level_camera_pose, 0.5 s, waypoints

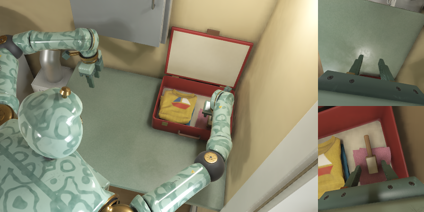R 323 1049 701, 10 95 31, 97 -2 -26, 59. L -185 923 766, 5 100 -2, 25 1 97, 45. Base. Camera 1114, 7 81 58, 100 -8 0
R581762425510595531597498474059 L454731441505600498525501597045 B500500500

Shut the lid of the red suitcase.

R577744426514587548596499474059
